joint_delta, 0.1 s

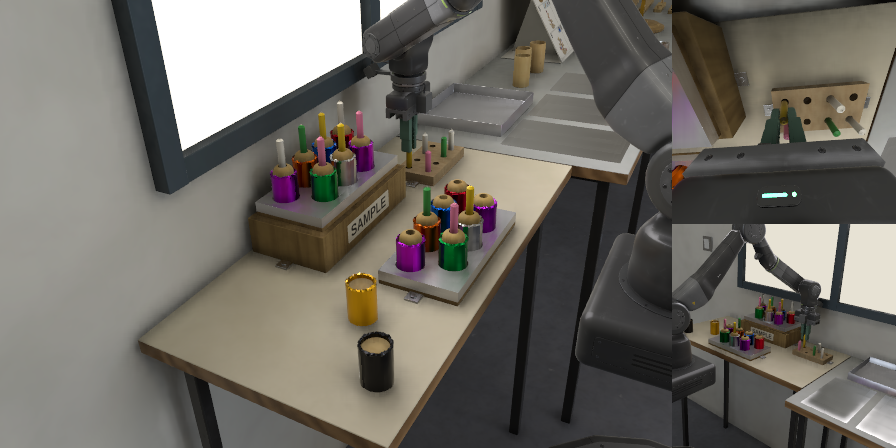R joints 17 52 69 0 59 -18, 605 -238 75, 0 0 -100, 0 -100 0, 11. Torso joints 424. Base. Camera 60 863 607, 48 -72 -50, -85 -52 -7

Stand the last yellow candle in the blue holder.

R485450544500507515496 B500500500
